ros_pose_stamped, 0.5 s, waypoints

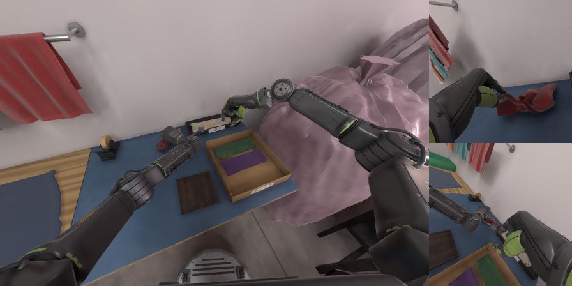R 570 -82 1067, 0 38 -93, 56 77 31, 12, tips 15 27 124, 15 66 126, 6 44 74, -10 40 66, -21 39 59. L 690 217 879, 47 46 -76, -40 -65 -64, 0, tips 16 -41 125, 19 -52 126, 6 -45 63, -10 -42 56, -22 -41 51. Base. Head -3 46. Camera 105 -5 1424, 69 -3 -72, -5 -100 0
right_pose: {position: {x: 0.5699, y: -0.0818, z: 1.0667}, orientation: {x: -0.288, y: -0.938, z: -0.182, w: 0.057}}
right_gripper: {position: 0.0122}
right_thumb: {thumb_x: 0.0151, thumb_y: 0.0274, thumb_z: 0.1242}
right_index: {index_x: 0.0153, index_y: 0.0656, index_z: 0.1258}
right_middle: {middle_x: 0.0064, middle_y: 0.0436, middle_z: 0.0738}
right_ring: {ring_x: -0.0098, ring_y: 0.0402, ring_z: 0.0659}
right_little: {little_x: -0.0213, little_y: 0.0391, little_z: 0.0595}
left_pose: {position: {x: 0.6901, y: 0.2172, z: 0.8794}, orientation: {x: -0.894, y: 0.281, z: -0.167, w: 0.307}}
left_gripper: {position: 0.0000}
left_thumb: {thumb_x: 0.0157, thumb_y: -0.0406, thumb_z: 0.1251}
left_index: {index_x: 0.0190, index_y: -0.0522, index_z: 0.1261}
left_middle: {middle_x: 0.0065, middle_y: -0.0448, middle_z: 0.0627}
left_ring: {ring_x: -0.0100, ring_y: -0.0421, ring_z: 0.0562}
left_little: {little_x: -0.0217, little_y: -0.0413, little_z: 0.0511}
base: {forward: 0.0000, left: 0.0000, turn_left: 0.000}
head: {pan: -0.050, tilt: 0.804}

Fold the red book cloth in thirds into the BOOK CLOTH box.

right_pose: {position: {x: 0.5696, y: -0.0820, z: 1.0653}, orientation: {x: -0.288, y: -0.939, z: -0.181, w: 0.058}}
right_gripper: {position: 0.0123}
right_thumb: {thumb_x: 0.0155, thumb_y: 0.0267, thumb_z: 0.1246}
right_index: {index_x: 0.0153, index_y: 0.0654, index_z: 0.1258}
right_middle: {middle_x: 0.0063, middle_y: 0.0433, middle_z: 0.0742}
right_ring: {ring_x: -0.0098, ring_y: 0.0401, ring_z: 0.0658}
right_little: {little_x: -0.0215, little_y: 0.0396, little_z: 0.0591}
left_pose: {position: {x: 0.6892, y: 0.2170, z: 0.8803}, orientation: {x: -0.892, y: 0.286, z: -0.167, w: 0.307}}
left_thumb: {thumb_x: 0.0168, thumb_y: -0.0607, thumb_z: 0.1174}
left_index: {index_x: 0.0195, index_y: -0.0332, index_z: 0.1180}
left_middle: {middle_x: 0.0065, middle_y: -0.0448, middle_z: 0.0626}
left_ring: {ring_x: -0.0103, ring_y: -0.0428, ring_z: 0.0554}
left_little: {little_x: -0.0214, little_y: -0.0414, little_z: 0.0509}
base: {forward: -0.0001, left: 0.0002, turn_left: 0.000}
head: {pan: -0.052, tilt: 0.804}
